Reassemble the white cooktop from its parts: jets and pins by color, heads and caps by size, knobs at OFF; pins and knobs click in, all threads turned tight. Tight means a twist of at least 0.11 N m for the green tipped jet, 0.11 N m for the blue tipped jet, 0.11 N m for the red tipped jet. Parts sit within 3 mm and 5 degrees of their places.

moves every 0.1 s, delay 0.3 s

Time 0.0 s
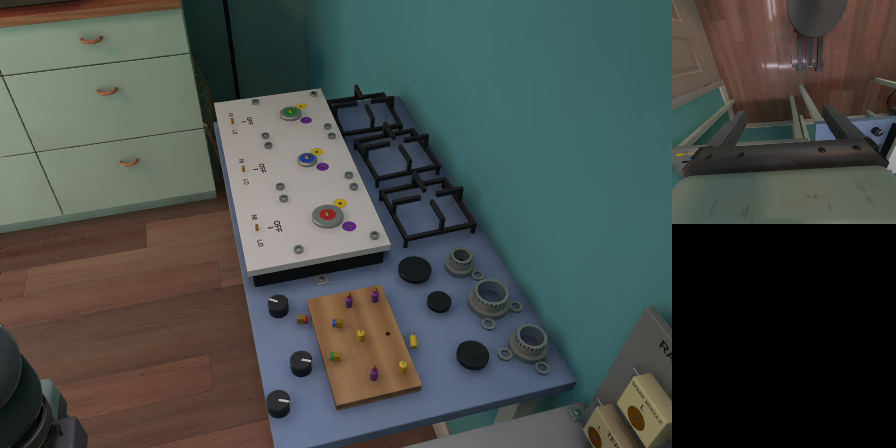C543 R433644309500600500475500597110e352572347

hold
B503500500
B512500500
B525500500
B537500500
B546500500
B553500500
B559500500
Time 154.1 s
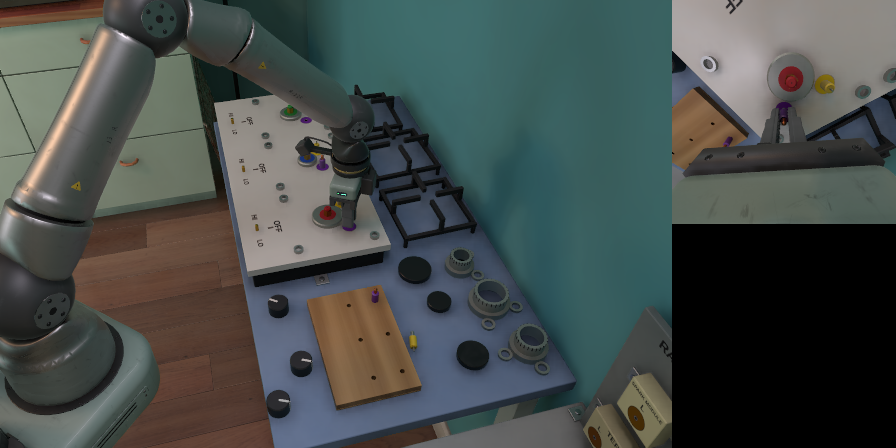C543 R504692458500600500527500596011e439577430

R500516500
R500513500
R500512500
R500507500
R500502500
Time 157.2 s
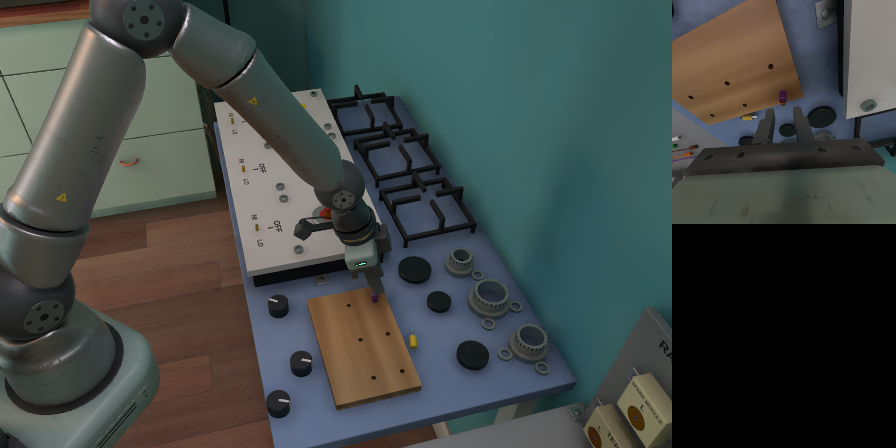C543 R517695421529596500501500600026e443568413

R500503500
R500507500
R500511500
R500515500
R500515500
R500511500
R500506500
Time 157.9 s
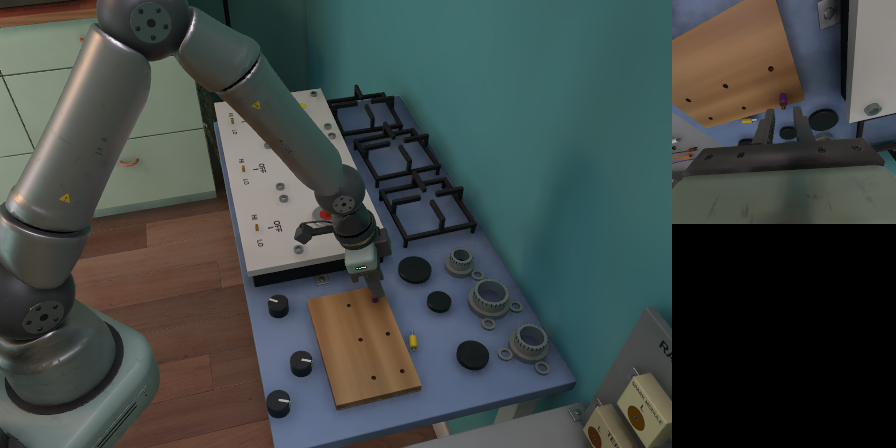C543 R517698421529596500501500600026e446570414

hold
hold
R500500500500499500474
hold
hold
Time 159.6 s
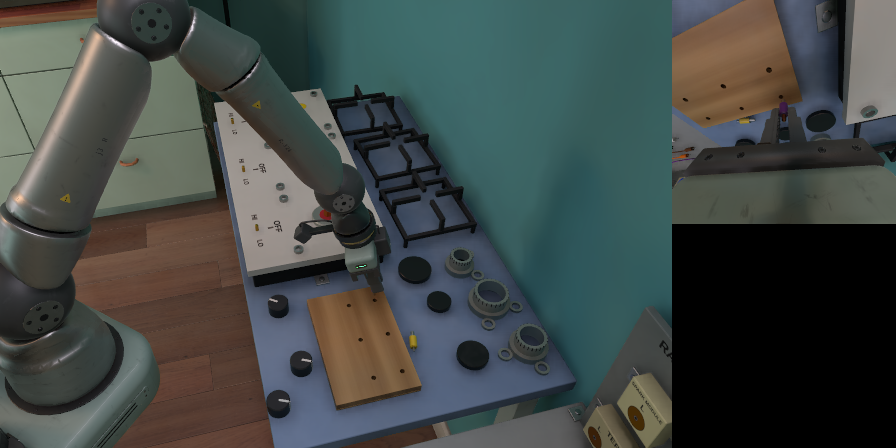C543 R516694425529596501496501600011e441567414

R490473533499488502500
R490478536500487502500
R489483539500486502500
R488489543499485502500e494503511
R486495547499484502500
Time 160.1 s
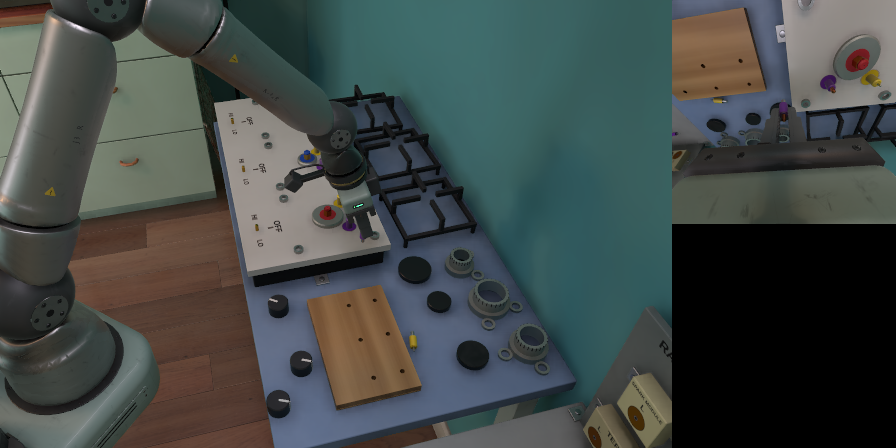C543 R510678443525597505474502597011e432563413

R486500551500483501500
R486502551501482501500
R485503552501481501500
R485502552501482501500
R485502552501482501500
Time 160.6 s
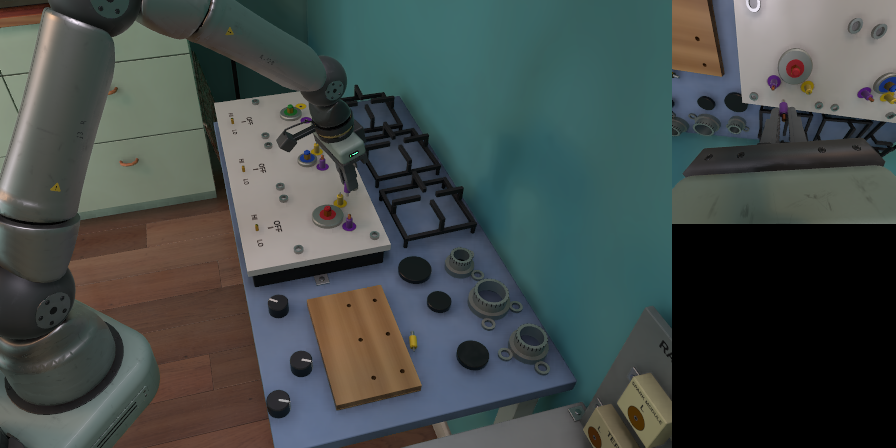C543 R503674469519598510446502584011e431566421

R485503552501482501500
R485503552501482500500
R485502552502481500500
R485502552503481500500
R485504551503482500500
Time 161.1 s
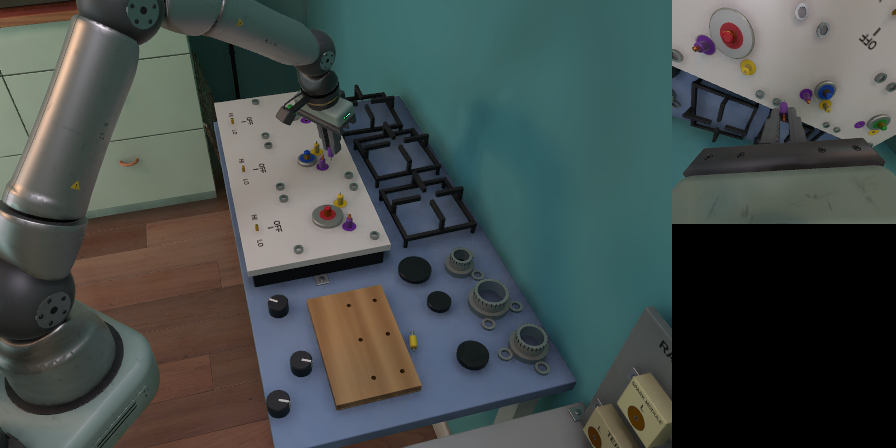C543 R495675499512598517420500560011e435575431

R485506549502483499500
R487508546502484499500
R488512543503485499500
R489516539503487499500
R489518536503488499500
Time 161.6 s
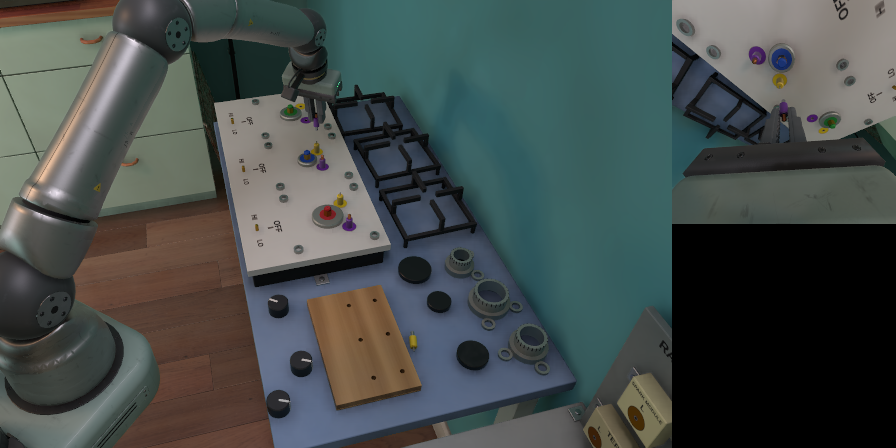C543 R486678527506597524404499528011e439590443

R491517532503489499500
R493513523502492499500
R496508514501495499500
R498503506
hold
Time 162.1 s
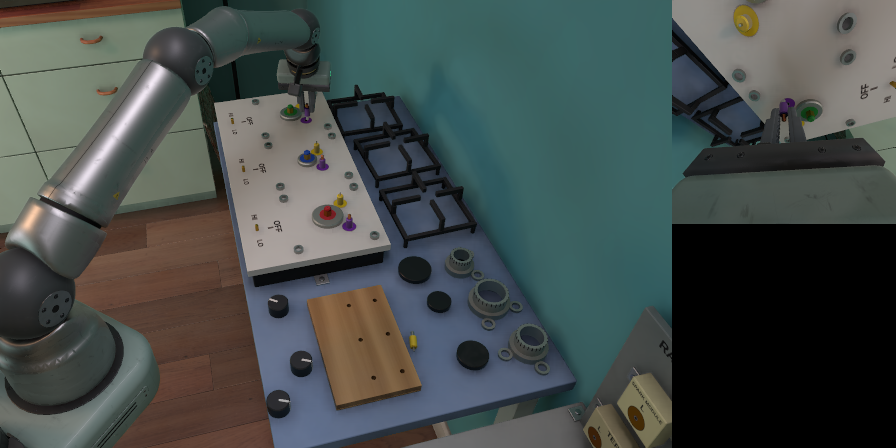C543 R481686547501596529400499504011e441609453

R500500500
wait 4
R501501500
R501503501
R501504501
R500505500
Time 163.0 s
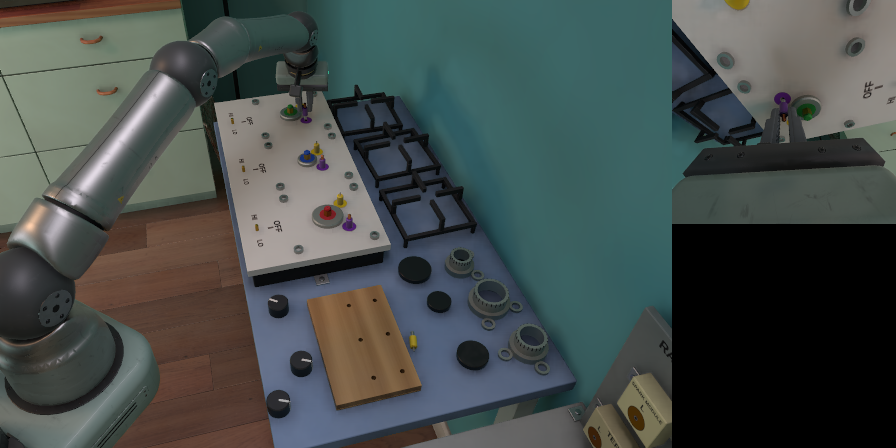C543 R480688550501596529400500502011e441611454

hold
hold
hold
R500507500
R500513500
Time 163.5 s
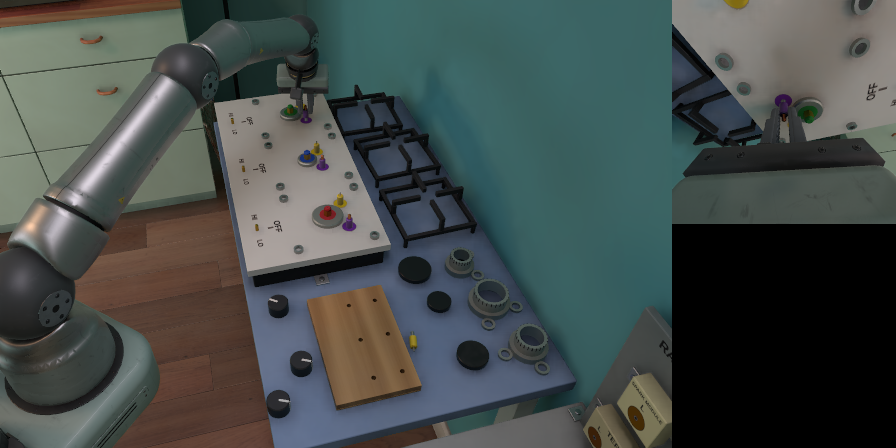C543 R480690550501596529400500502011e441612454

R500517500
R500519500
R500519500
R500514499
R500508499
R500502500
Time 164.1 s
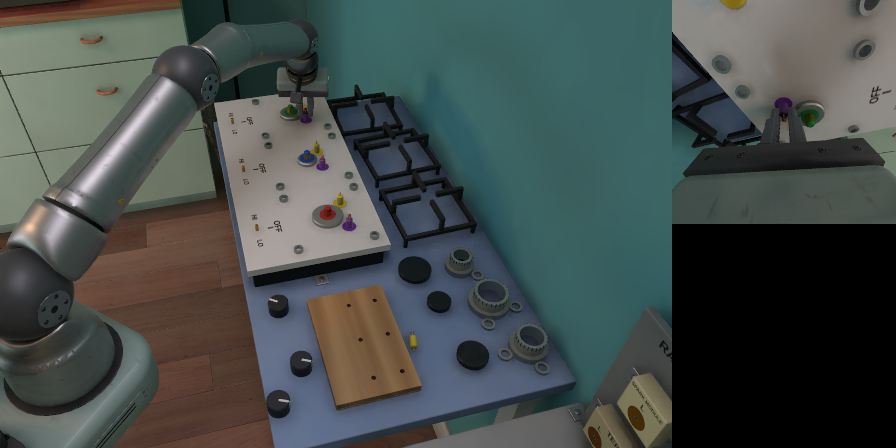C543 R480692550501595530400500502011e441613454

R500500500
hold
hold
R500500499500500500512
hold
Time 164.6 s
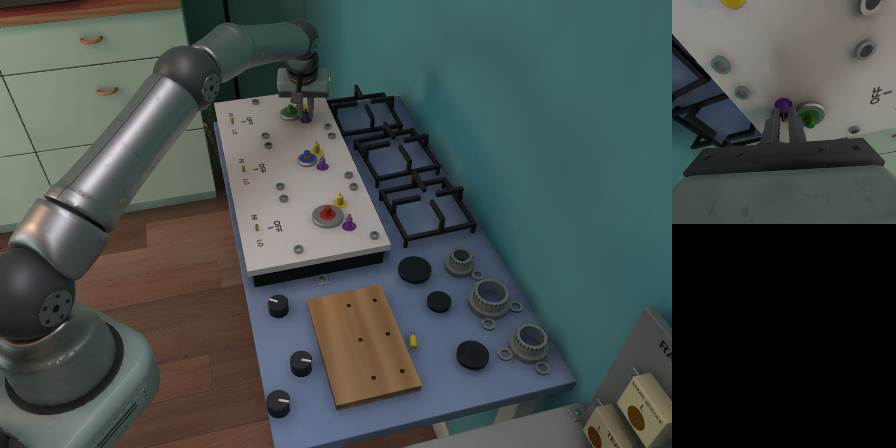C543 R480692550501596530400500502011e441613454

hold
hold
R501496498
R502488494499501501500
R504477489499503501500
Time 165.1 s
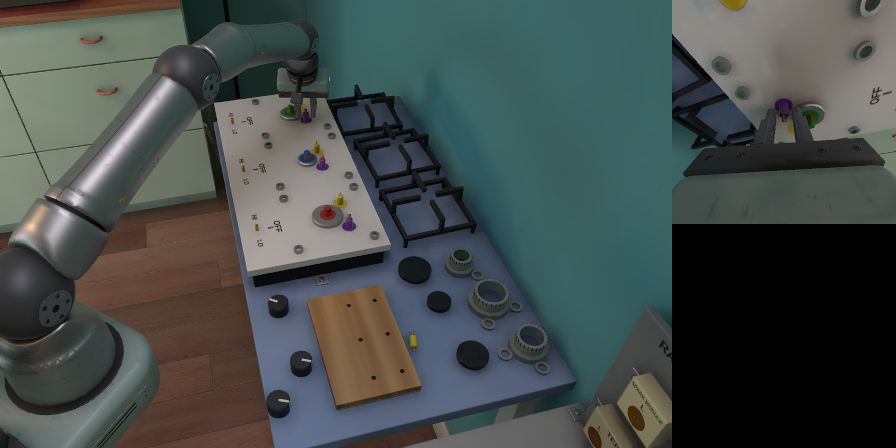C543 R480692550501596530400500502023e441613454

R506467485499505501500
R506464481499505502500
R507467478499506502500
R510473473498507502528
R512481468498508503500
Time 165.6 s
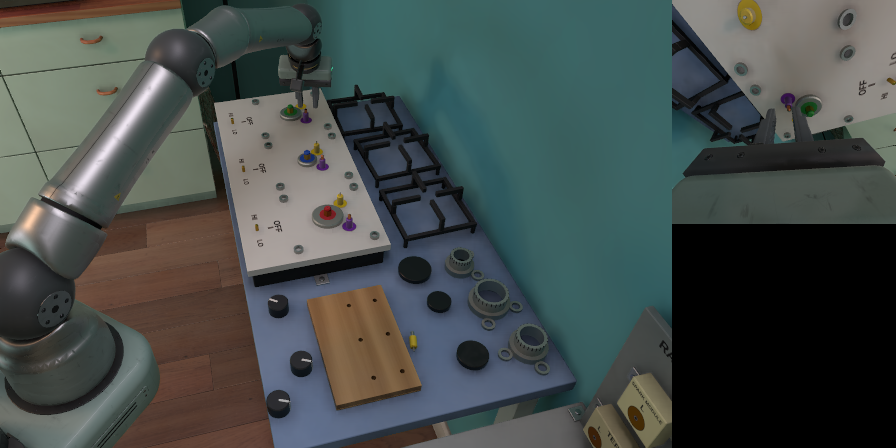C543 R483678543500596528400498508023e441601449

R514492462498510503500
R516501456497512503500
R516506452497513503500
R517509450497514503500
R518510450497514503500
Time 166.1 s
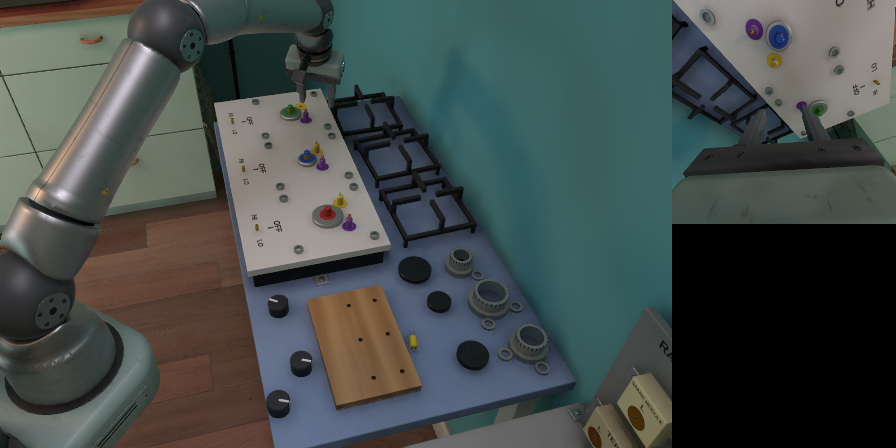C543 R490670524500597525404494526051e442586437

R518511450497513503500
R518511450497513503500
R518510450496514503500
R517510450496514503500
R517510450497514503500
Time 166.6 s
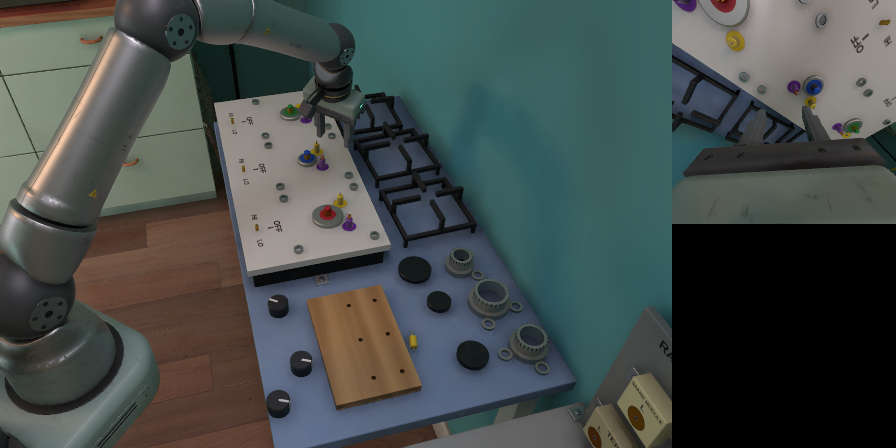C543 R499676495501598520414491551051e444576426

R518510450497514502500
R518510450497514502500
R518510450497514502500
R518511449497513502500e507499491
R518511450497513502500
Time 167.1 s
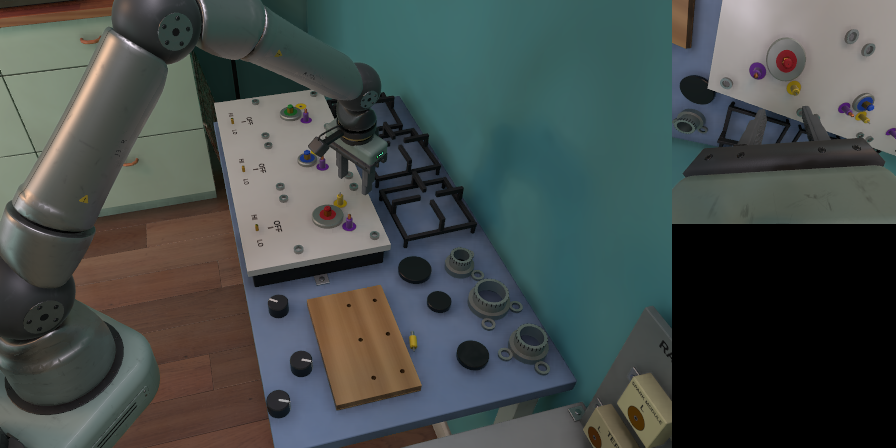C543 R509682467500599514432490573051e447573417

R517510450497514501500
R518510450496514501500
R517510450496514501500
R517511451497514501500
R518511450497514501500
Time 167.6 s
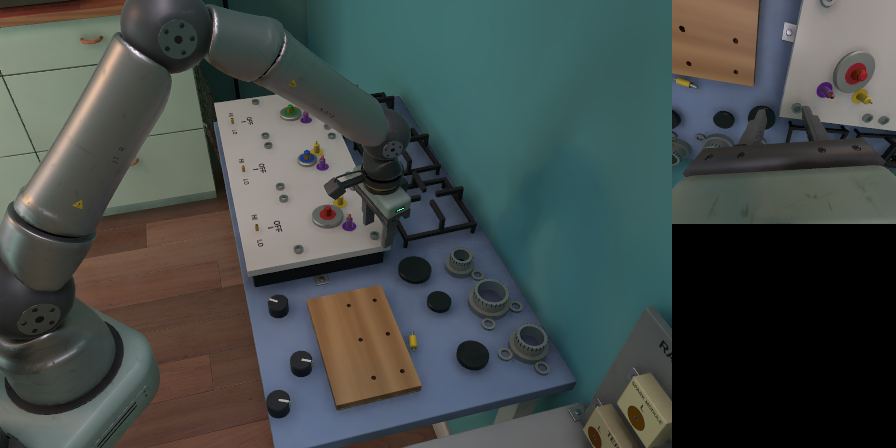C543 R520688436500600507456494590051e452573411

R517514454497513500500
R515517457497512500500
R513520463498510500500
R511523468498509500500
R508521477498506500500
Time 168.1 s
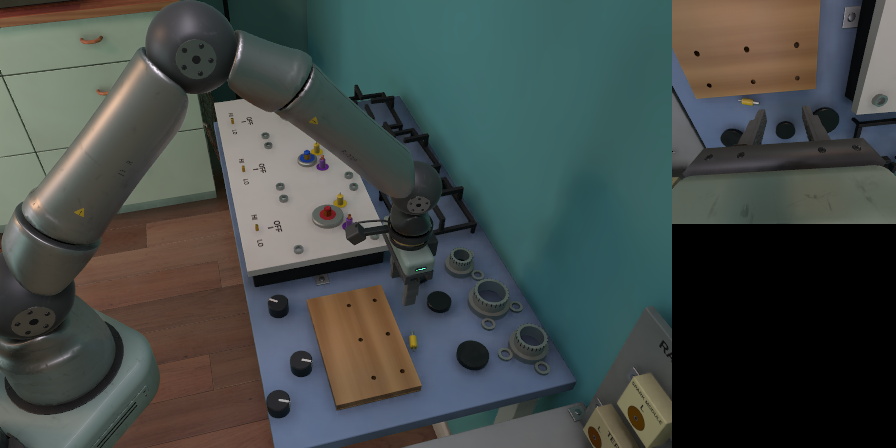C543 R528695412500600502478498598051e460577405

R505515486499504500500
R503509493
R501504497
hold
hold
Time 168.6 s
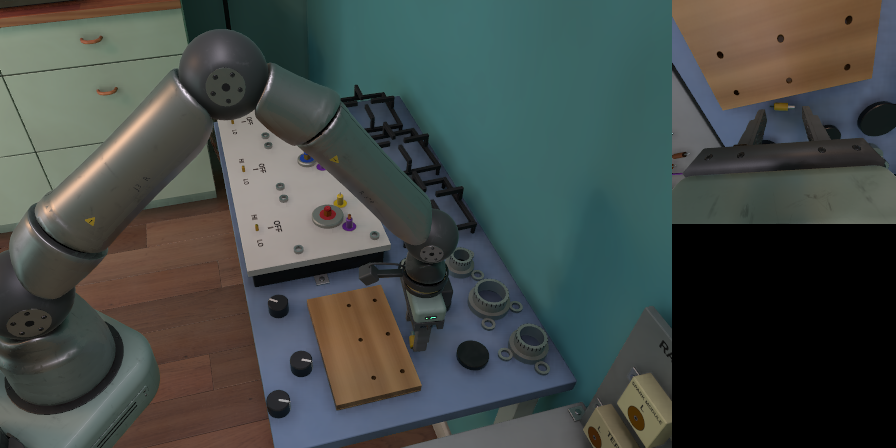C543 R532704401500600500489500599051e467583403

hold
R500505500500501500500
R500511500500502500500
R500512501500502500500
R500509501
R500505500
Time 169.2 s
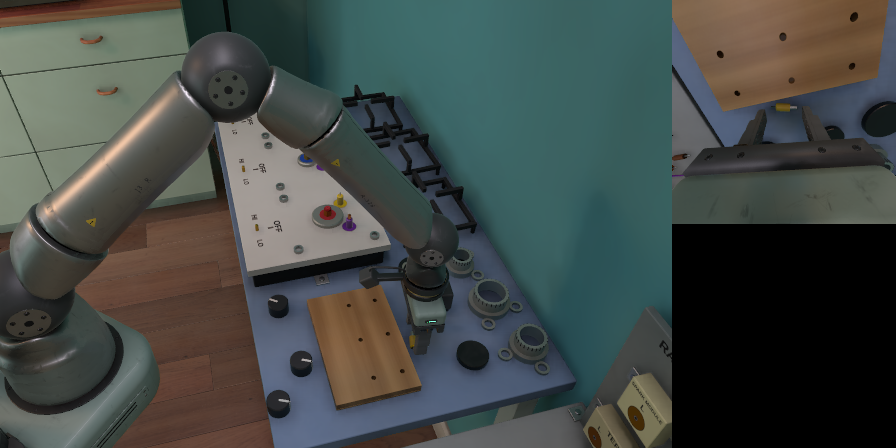C543 R532706400500600500490500599051e468584403

hold
hold
R500500500500500500460
R500500500500500500460
R500500500500500500460
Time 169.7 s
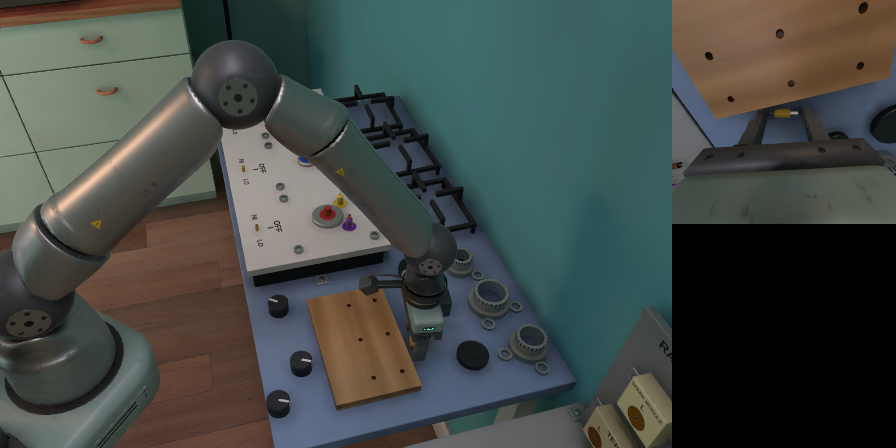C543 R532710401500600500491500600051e469586403

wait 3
R500497500
R499492501
R494483507500502500500
R488477516500505500500
R479483528500509500500
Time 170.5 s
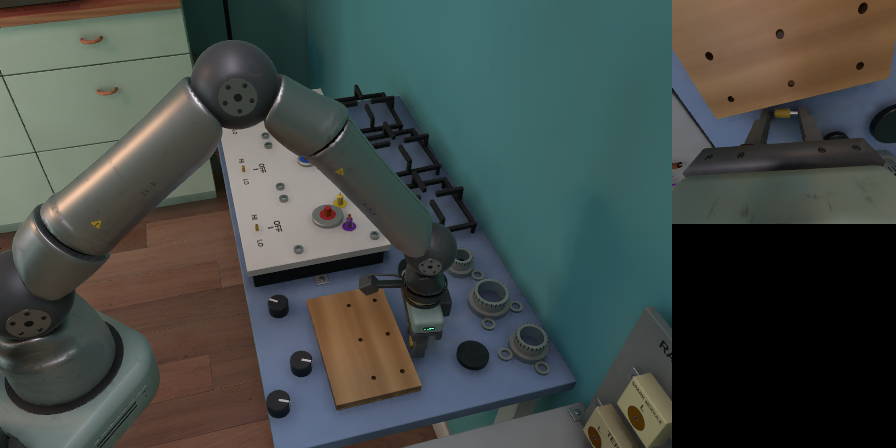C543 R532709401500600500491500600039e468585403

R473493536500512500500
R472498538500512500500
R474501534500511501500
R484505521500507501500
R494507509
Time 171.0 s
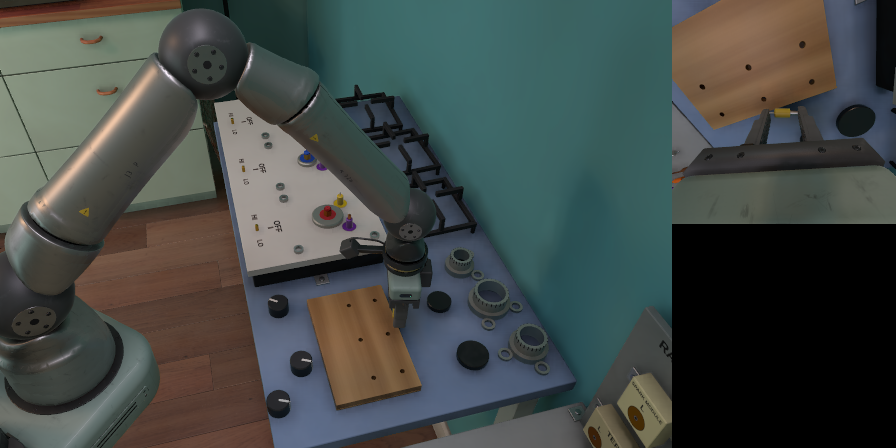C543 R522701415500600500507500600039e457578412

R499505502
hold
hold
R500500500
hold
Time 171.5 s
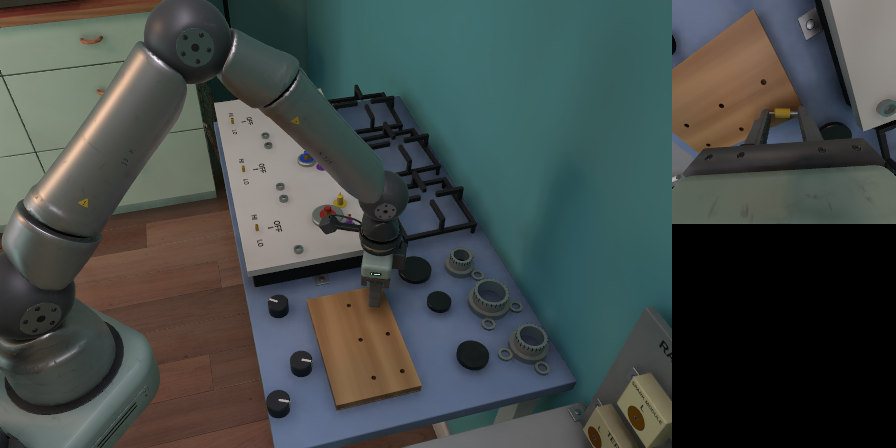C543 R516703422500600500515500599039e455578416

R500503500
R500505500
R500505500
R500504500
hold
hold
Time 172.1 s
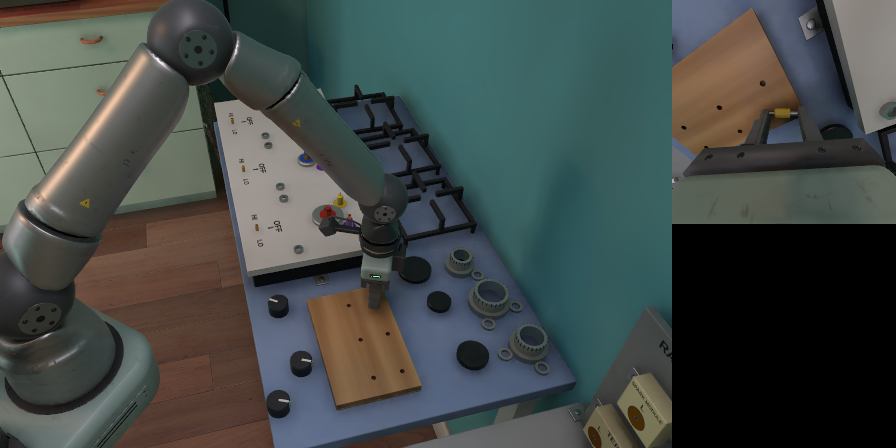C543 R516705422499600500515500599039e456579416

R500500500500501499512
hold
R500499500500499500500
R500493500502495500500
R500487500505490498474
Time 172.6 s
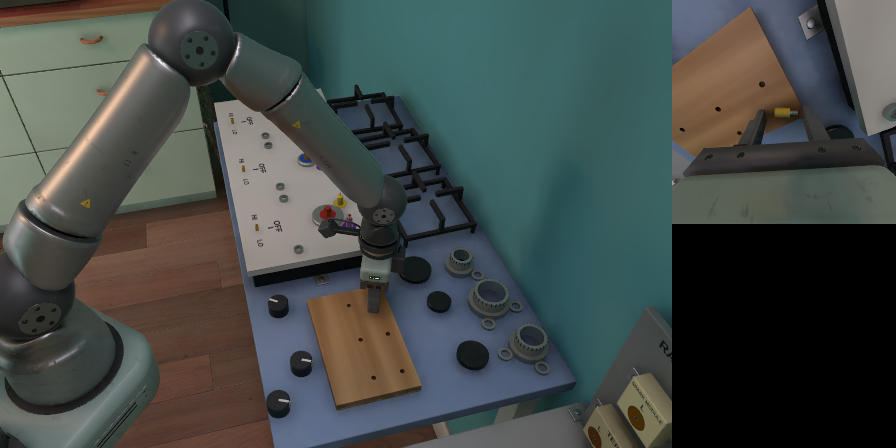C543 R515705422500600500515500599051e456579416

R499485500509483496500
R499487500512476495500
R500492499513474493500
R500496500513474491500
R499498501512473489500
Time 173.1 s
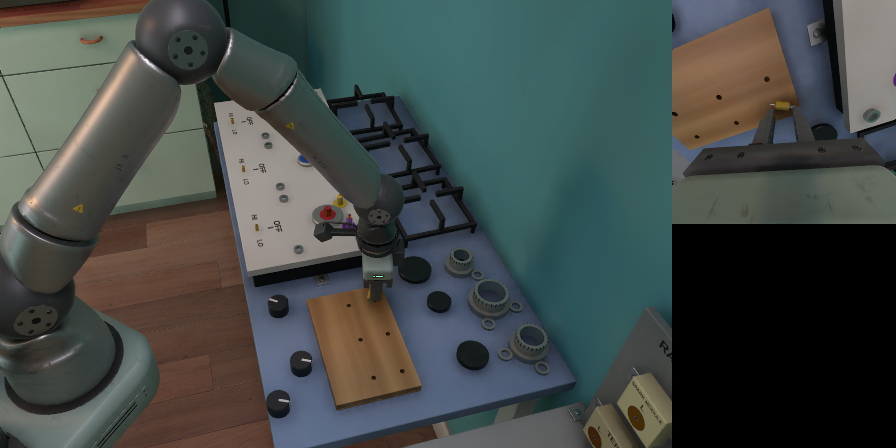C543 R515699423504599513489487599025e456572404

R499498500512473488500
R500498500512474486500
R500498499512474485500
R499497499511475484500
R499497500511476482500
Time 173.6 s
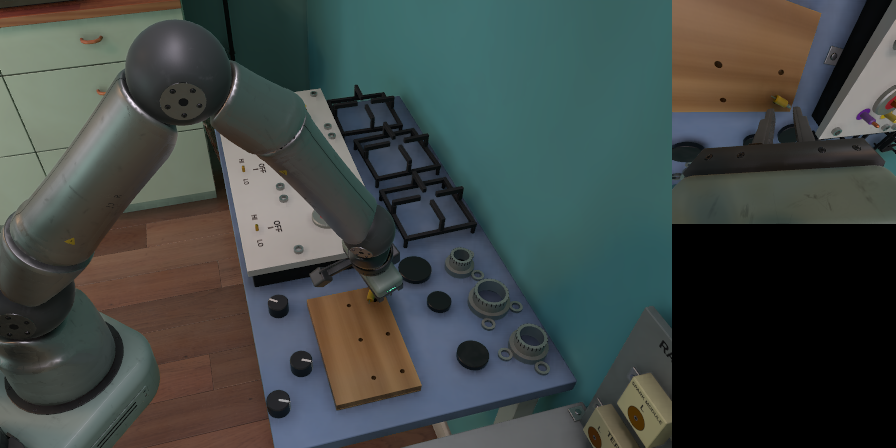C543 R515698423511591540439475575025e461571376

R499498500511477481500
R500499499510479481500
R500503499508484484500
R500506500506490489500
R500505500503495494500
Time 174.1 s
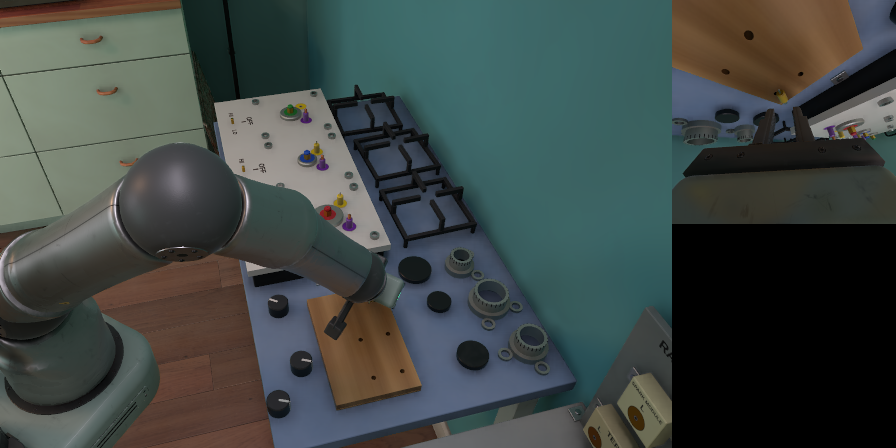C543 R515697422517576563407491536025e466584340

hold
hold
hold
R499506501
R497511502500499500500
R498512501
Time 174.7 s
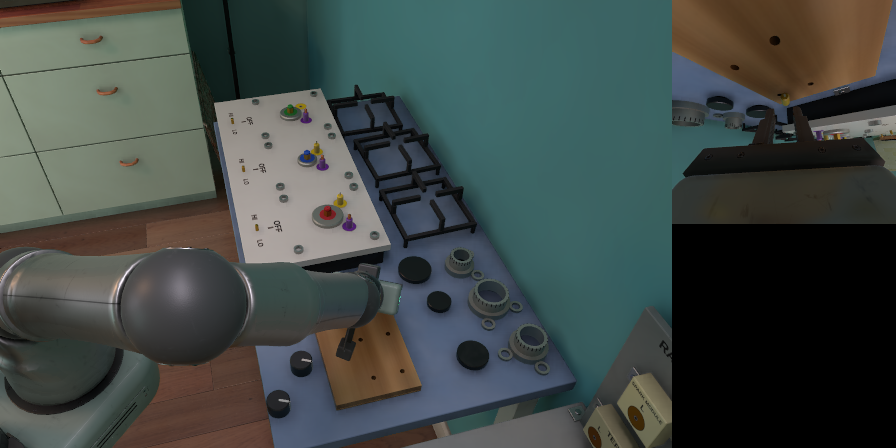C543 R515698422519571568403500526025e467593329

R499510501
R500506500
hold
R500500500
R500500501500500500475
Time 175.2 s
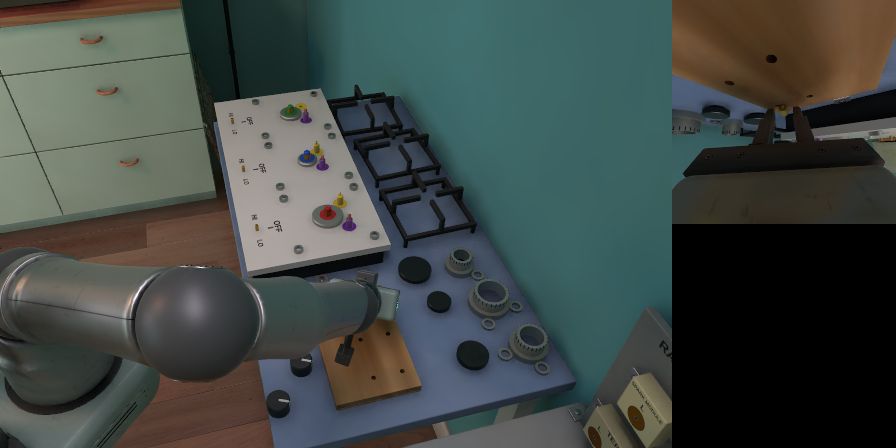C543 R514704423518571568403500525025e469598328

hold
hold
hold
hold
hold
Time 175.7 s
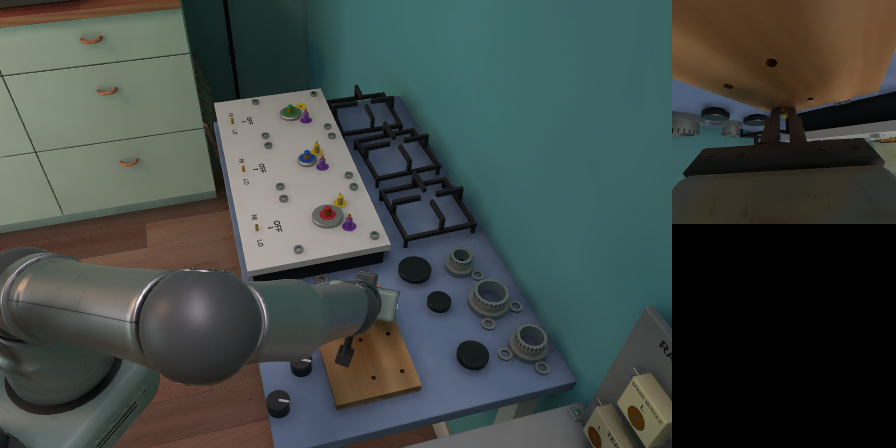C543 R514704423518571568403500525011e470598328

R500496499
R500492502500499499500
R496484514498494495500
R493476526497490489500
R491472531496488487500
R491472531496487487500
R492473532496487486500
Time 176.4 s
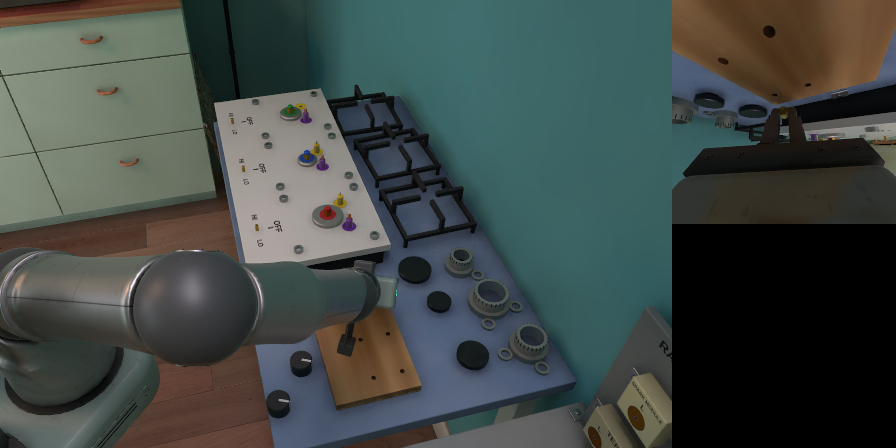C543 R512695431519571568402512515011e468593332

R491473531496488486500
R490475534496487485500
R490479537496485484500
R490484540495484483500
R489488543494483482500
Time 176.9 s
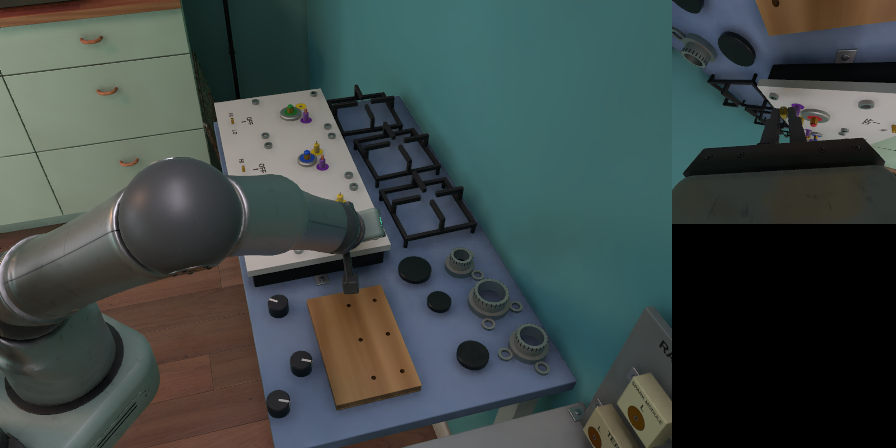C543 R507682447521571567407536491011e465580347

R487492546493482480500
R487495548493481479500
R486497550492480479500
R486497549492480479500
R486496549492481479500
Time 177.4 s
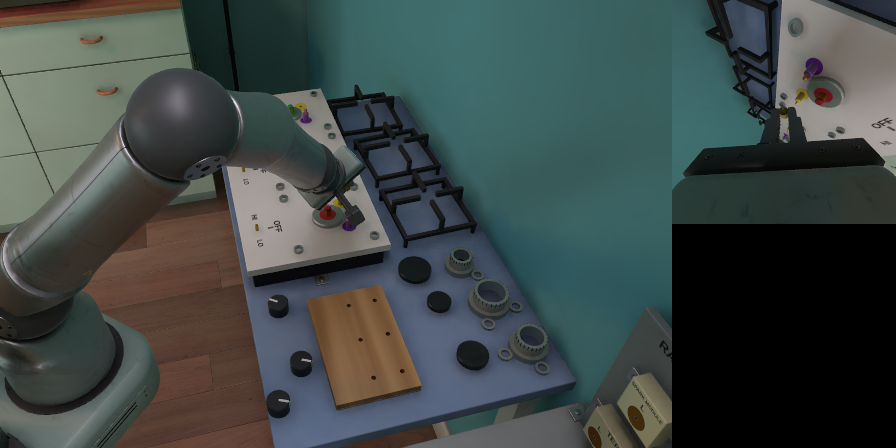C543 R501676472524571566435563457011e463572371

R487496549492481479500
R486496551491480479500
R486497550491480479500
R485496550491480479500
R485496550491480479500
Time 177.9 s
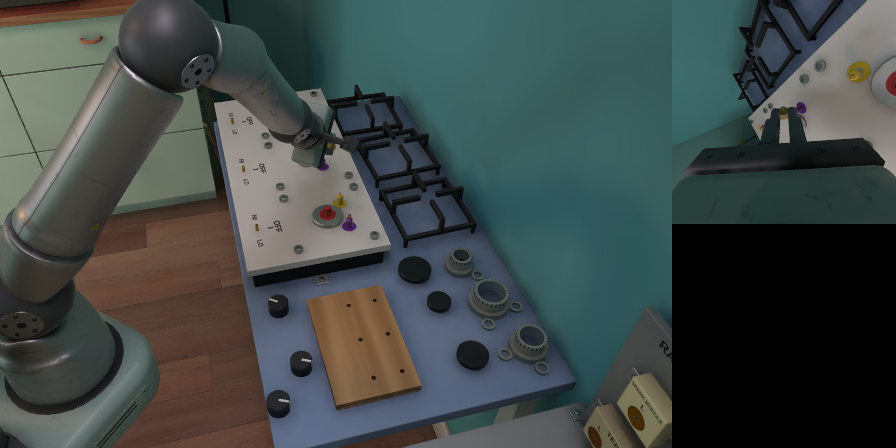C543 R494674500527571564486569429011e452569402

R485497551491480479500
R486498550491481480500
R486500548491481481500
R486503545491482481500
R488509541492484483500
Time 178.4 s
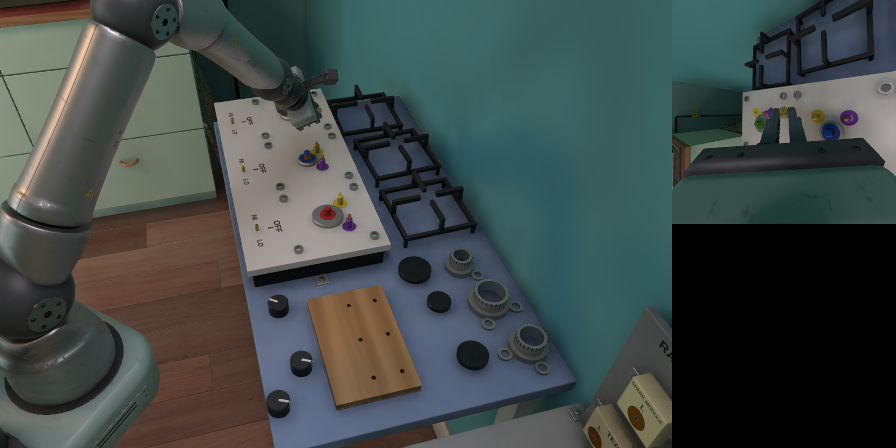C543 R486672528531571563540550423011e436574428

R489514538492485485500
R491519535493486486500
R491523532494487487500
R491524529494489488500
R492522526495490490500
